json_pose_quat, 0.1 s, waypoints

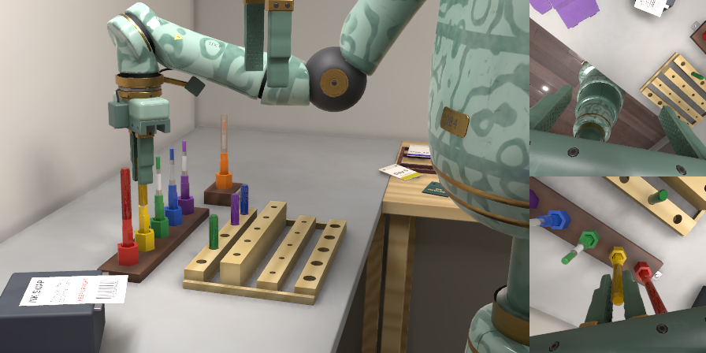R 464 -365 935, 0 1 -100, -33 94 1, 13. L 346 -42 1139, 0 0 -100, 0 -100 0, 110. Base. Camera 506 709 1238, -20 -94 -28, -98 21 2
{"right": {"position": [0.464, -0.365, 0.935], "rotation": [0.000, -0.170, 0.985, 0.003], "gripper": 0.013}, "left": {"position": [0.346, -0.042, 1.139], "rotation": [0.000, -1.000, 0.000, 0.000], "gripper": 0.110}, "base": [0.000, 0.000, 0.000]}

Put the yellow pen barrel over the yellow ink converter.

{"right": {"position": [0.464, -0.364, 0.932], "rotation": [0.001, 0.169, 0.986, 0.002], "gripper": 0.009}}
